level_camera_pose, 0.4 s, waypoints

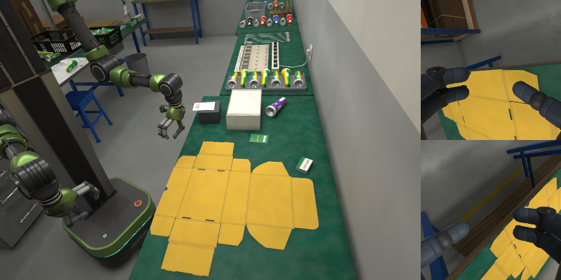R -476 674 535, 33 81 49, 46 -59 67, 48, tips 0 -33 129, 12 32 131, -12 32 131. L -251 677 868, -34 81 -48, 45 59 67, 47, tips 0 33 129, 12 -31 131, -12 -31 131. Base. Camera 796, -7 63 78, 99 11 0
R381669384533581549546441567048t500500500i500500500m500500500 L437669467466581452545559567047t500500500i500500500m500500500 B500500500

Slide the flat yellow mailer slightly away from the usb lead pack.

R381668384 L437669467466581451545559567047t500500501 B508497505
